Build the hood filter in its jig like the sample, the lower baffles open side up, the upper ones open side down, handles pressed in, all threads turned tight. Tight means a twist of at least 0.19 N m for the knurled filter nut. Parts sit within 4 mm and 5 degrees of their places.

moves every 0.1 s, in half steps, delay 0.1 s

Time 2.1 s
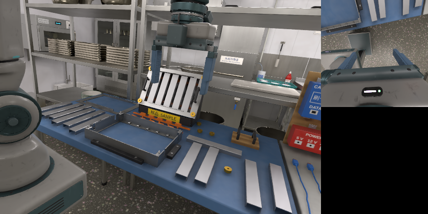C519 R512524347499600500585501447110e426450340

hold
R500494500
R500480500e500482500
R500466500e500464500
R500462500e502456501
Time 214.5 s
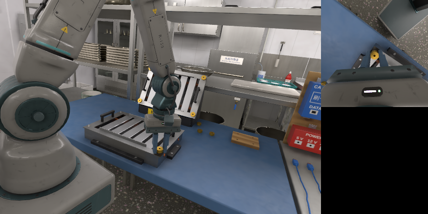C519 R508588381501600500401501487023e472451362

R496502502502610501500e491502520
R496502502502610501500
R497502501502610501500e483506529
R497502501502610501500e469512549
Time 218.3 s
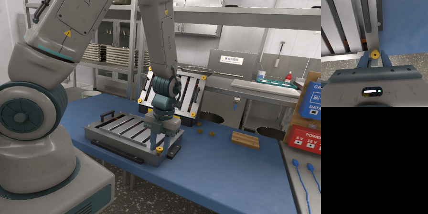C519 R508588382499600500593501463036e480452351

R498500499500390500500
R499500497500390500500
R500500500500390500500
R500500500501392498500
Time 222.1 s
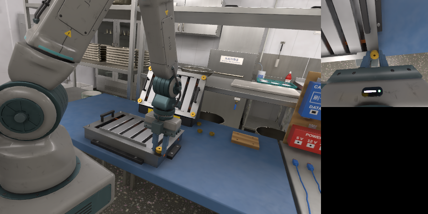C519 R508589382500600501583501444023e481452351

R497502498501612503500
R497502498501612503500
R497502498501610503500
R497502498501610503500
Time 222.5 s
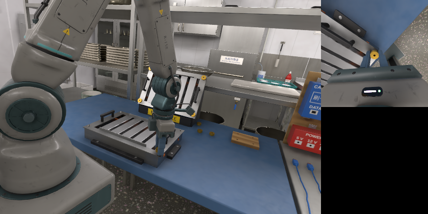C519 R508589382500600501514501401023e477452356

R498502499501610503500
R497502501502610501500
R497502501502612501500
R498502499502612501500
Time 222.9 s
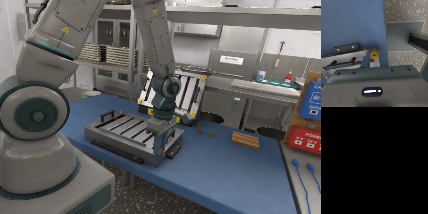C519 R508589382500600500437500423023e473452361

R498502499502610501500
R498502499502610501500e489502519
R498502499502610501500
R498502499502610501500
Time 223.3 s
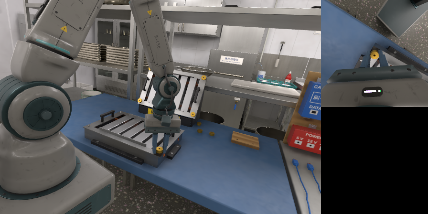C519 R508589382500600500400500495023e469452366

R498502499500610500500
R498502499500610500500
R498502499499610502500
R498502499501610503500
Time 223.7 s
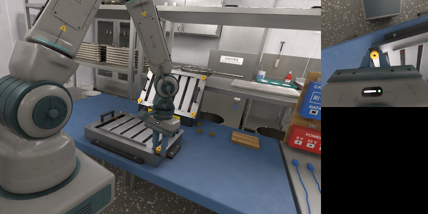C519 R508589382501600500429501570023e465453372

R498502499499604502500e474516547
R498502499500564500500e477514540
R498502499500522500500
hold
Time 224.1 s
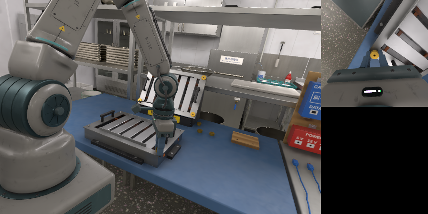C519 R508589382500600500481500598023e460456380

hold
R499502497500500500513
hold
hold
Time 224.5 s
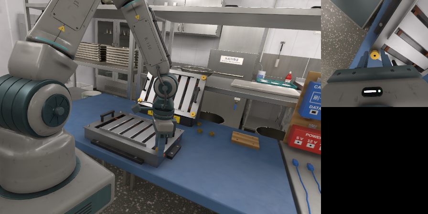C519 R508589382500600500482500598036e460456381

hold
R499500502500474500500
R500500500500430500500
R502500501500398500500
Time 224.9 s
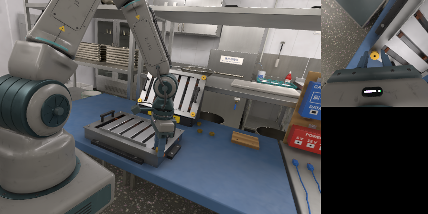C519 R508589382500600500468500595036e460456380

R502500501500390500500
R502500501500390500500
R500498500500388500500
R500498500501388498500
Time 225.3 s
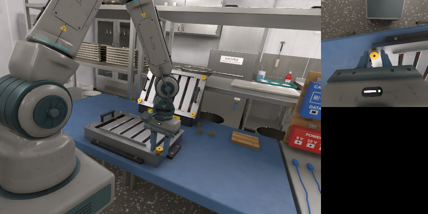C519 R508589382500600500409500540036e465454374

R500500500501390498500
R500500500500390500500
R500500500498388499500
R500500500500390500500
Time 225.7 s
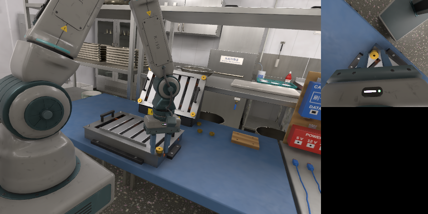C519 R508589382500600501409500459036e469452367

R499500502500390500500
R500500500500390500500
R500500500500390500500
R500498500501388498500
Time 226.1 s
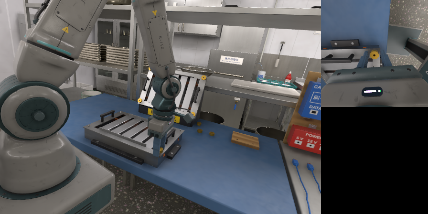C519 R508589382499600501470501405036e473452362

R500498500501388498500
R500500500500390500500e522502471
R500502500498390499500
R500500500498390499500
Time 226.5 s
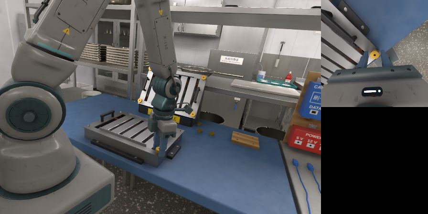C519 R508589382499600501551501414036e477452356

R498500499500390500500
R500500500500390500500
R501500498500390500500
R500500500500390500500
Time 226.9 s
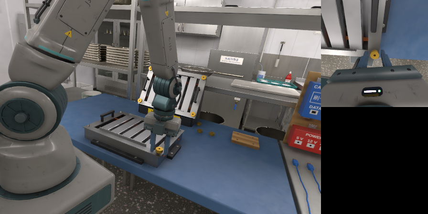C519 R508589382499600500598501480036e481452351

R498500499501388498500
R500500500501388498500
R500500500498390499500
R500500500498390499500e524510468
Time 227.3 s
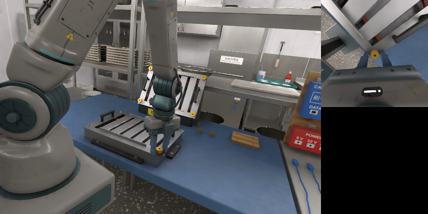C519 R508589382499600500580501560036e485453346

R500500500500390500500
R501500498500390500500
R500500500501390498500
R499500502501414498500
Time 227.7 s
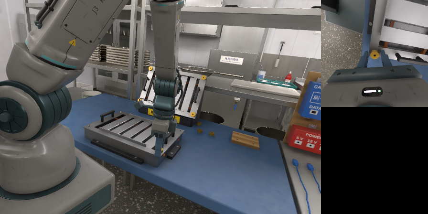C519 R508589382500600499510501600036e490456339

R500500500500458500500
R500500500
hold
R498500499500502500464
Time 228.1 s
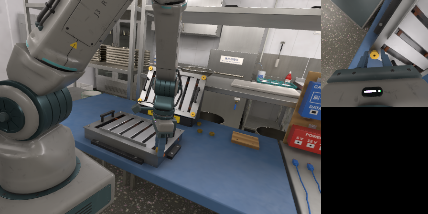C519 R508589382500600499480501598036e492457335

R500500500
hold
hold
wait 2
R500500500500544500500
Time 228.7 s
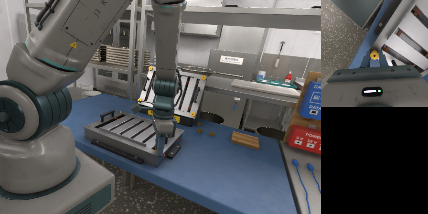C519 R508589382500600499481501598023e492457335

R500502500500588500500
R500502500500604500500
R500502500502604501500
R501502498502604501500
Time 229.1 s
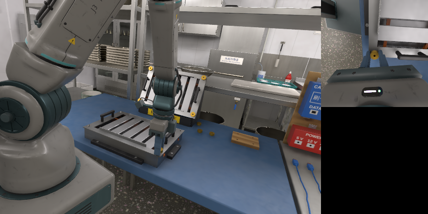C519 R508589382500600499541501591023e489455340

R501502498499604502500
R499502497499604502500
R499502497499604502500
R499502497499604502500
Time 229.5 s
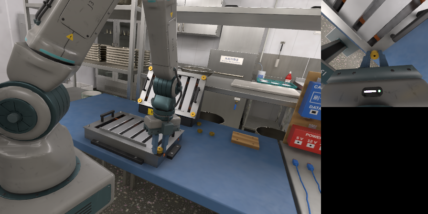C519 R508589382499600500593501536023e485453346

R499502497501604503500
R499502497501604503500
R497502498501604503500
R497502498499604502500
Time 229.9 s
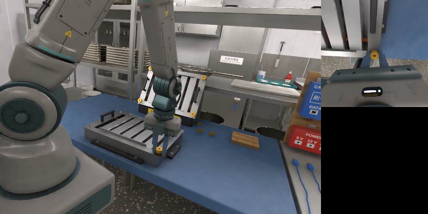C519 R508589382499600501591501459023e481452351

R497502498501604503500
R497502498501604503500
R497502498501604503500
R497502498501604503500
